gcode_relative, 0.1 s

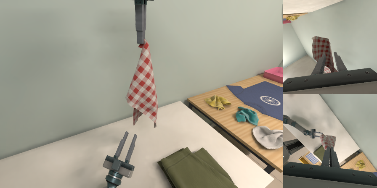R 638 -91 1451, 0 -1 -100, 85 -53 0, 3. L 552 -25 1019, 81 -46 37, 50 87 0, 36. Base. Head -9 34. Camera 143 -13 1549, 82 -13 -56, -16 -99 0

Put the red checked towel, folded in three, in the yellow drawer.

T1 G91 G1 X0.0 Y0.0 Z0.0 A0.0 B0.0 C0.0 S6.0
T2 G91 G1 X6.6 Y-4.9 Z3.4 A-0.2 B0.1 C1.0 S36.0
